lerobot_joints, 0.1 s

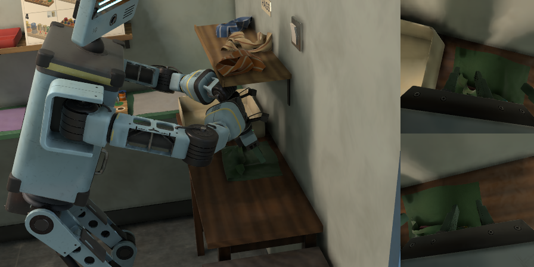R joints 95 12 -87 80 -132 77 71, 603 -20 65, 43 1 -90, 2 -100 0, 41. L joints 80 28 -64 91 -140 83 54, 607 154 70, 43 1 -90, 1 -100 -1, 35. Torso joints 433. Base. Camera 255 -1623 994, 8 89 -45, 99 -13 -8
{"right_j1.pos": 95.2, "right_j2.pos": 12.2, "right_j3.pos": -86.9, "right_j4.pos": 79.7, "right_j5.pos": -131.9, "right_j6.pos": 76.5, "right_j7.pos": 70.5, "right_grip.pos": 37, "left_j1.pos": 80.0, "left_j2.pos": 28.3, "left_j3.pos": -63.9, "left_j4.pos": 91.4, "left_j5.pos": -140.0, "left_j6.pos": 83.5, "left_j7.pos": 54.2, "left_grip.pos": 32, "t1.pos": 433.2, "forward.pos": 0.0, "left.pos": 0.0, "turn_left.pos": 0.0}

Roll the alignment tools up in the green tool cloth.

{"right_j1.pos": 94.7, "right_j2.pos": 12.7, "right_j3.pos": -88.4, "right_j4.pos": 78.8, "right_j5.pos": -138.6, "right_j6.pos": 72.4, "right_j7.pos": 72.3, "right_grip.pos": 30, "left_j1.pos": 79.3, "left_j2.pos": 27.4, "left_j3.pos": -64.8, "left_j4.pos": 88.9, "left_j5.pos": -146.6, "left_j6.pos": 77.0, "left_j7.pos": 55.0, "left_grip.pos": 32, "t1.pos": 433.1, "forward.pos": 0.0, "left.pos": 0.0, "turn_left.pos": 0.0}
